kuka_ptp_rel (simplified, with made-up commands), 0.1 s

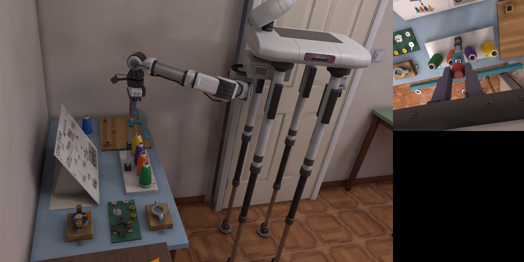R joints -72 108 83 82 74 95 153, 746 272 323, 6 2 -100, 25 -97 0, 23. Torso joints 664. Base. Camera 583 1601 998, -8 -87 -49, -99 3 11

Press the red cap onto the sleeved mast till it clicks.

GRIP(0.0)
